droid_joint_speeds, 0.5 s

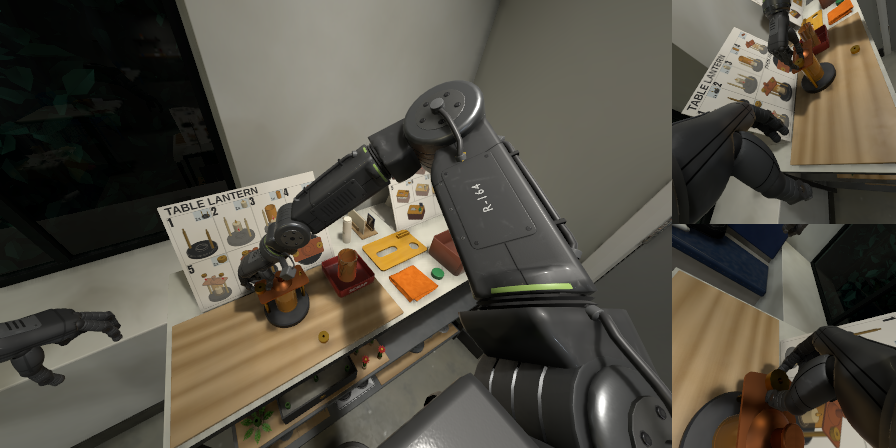R joints 120 26 -139 109 106 -13 3, 486 -35 137, 1 0 -100, 43 90 1, 12, tips 12 22 104, 13 55 105, 6 37 54, -8 33 49, -18 34 44. L joints 119 75 -121 121 108 -49 -20, 440 235 205, -1 0 -100, -52 85 0, 60, tips 13 -3 105, 20 -76 105, 5 -76 105, -9 -34 55, -18 -33 50. Torso joints 770. Base. Camera 128 -41 590, 67 -37 -64, -49 -87 0

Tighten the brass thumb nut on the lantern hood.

[-0.34, 0.24, 0.56, 0.27, -1.73, -1.12, 2.32, 1.00, 0.000, 0.000, 0.000, 0.000, 0.000, 0.000, 0.000, 0.002, -0.001, 0.000, 0.002, -0.002, 0.000, 0.002, -0.001, 0.00, 0.00, 0.00, 0.01, 0.00, 0.00, 0.01, 0.25, 0.000, 0.000, 0.000, 0.000, 0.000, 0.000, 0.000, 0.000, 0.000, 0.000, 0.000, 0.000, 0.000, 0.000, 0.000, 0.001, 0.000, 0.000, 0.000]
